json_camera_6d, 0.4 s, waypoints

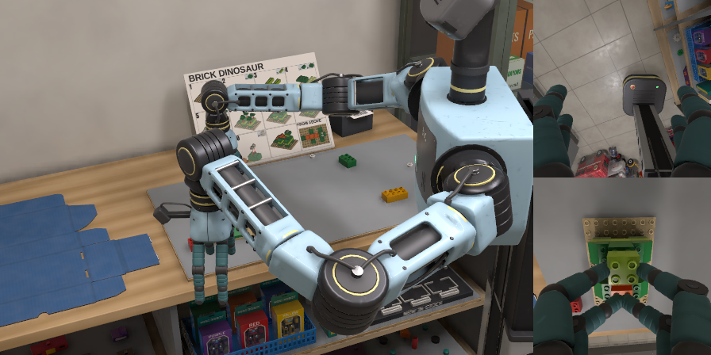R -109 -3 1814, 8 87 49, 95 -21 22, 24, tips 19 -19 129, 19 22 131, -19 5 126, -19 -5 126. L -85 156 1184, 4 87 49, 6 -49 87, 112, tips 19 66 131, 19 -66 131, -19 -66 131, -19 66 131. Base. Camera 1012, -4 -87 -49
{"right": {"position": [-0.109, -0.003, 1.814], "rotation": [-0.294, -0.453, 0.842, 0.953, -0.210, 0.220], "gripper": 0.024, "thumb": [0.019, -0.019, 0.129], "index": [0.019, 0.022, 0.131], "middle": [-0.019, 0.005, 0.126], "ring": [-0.019, -0.005, 0.126]}, "left": {"position": [-0.085, 0.156, 1.184], "rotation": [-0.998, 0.008, 0.069, 0.056, -0.493, 0.868], "gripper": 0.112, "thumb": [0.019, 0.066, 0.131], "index": [0.019, -0.066, 0.131], "middle": [-0.019, -0.066, 0.131], "ring": [-0.019, 0.066, 0.131]}, "base": [0.000, 0.000, 0.000]}

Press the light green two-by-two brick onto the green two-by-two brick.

{"right": {"position": [-0.109, -0.001, 1.815], "rotation": [-0.301, -0.463, 0.834, 0.951, -0.209, 0.227], "gripper": 0.010, "thumb": [0.019, 0.010, 0.114], "index": [0.019, -0.025, 0.099], "middle": [-0.019, -0.026, 0.102], "ring": [-0.019, 0.026, 0.102]}, "left": {"position": [-0.085, 0.157, 1.184], "rotation": [-0.998, 0.009, 0.070, 0.056, -0.493, 0.868], "gripper": 0.112, "thumb": [0.019, 0.066, 0.131], "index": [0.019, -0.066, 0.131], "middle": [-0.019, -0.066, 0.131], "ring": [-0.019, 0.066, 0.131]}, "base": [0.000, 0.000, 0.000]}
